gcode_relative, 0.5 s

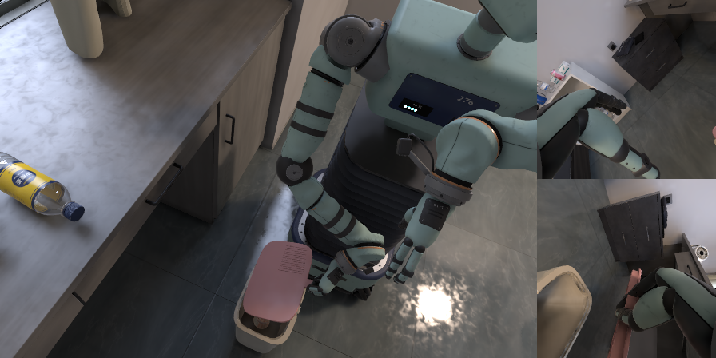R 443 -91 491, 2 -55 -84, 99 -13 10, 0, tips 11 37 102, 15 43 103, 5 38 52. L 507 -17 928, -1 0 -100, -100 0 1, 81, tips 13 10 103, 18 -89 104, 3 -89 105. Camera 844 -186 1433, -58 -12 -80, -37 92 13

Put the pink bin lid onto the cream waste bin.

T1 G91 G1 X0.7 Y-0.2 Z-44.7
T2 G91 G1 X-0.5 Y-0.5 Z-44.8
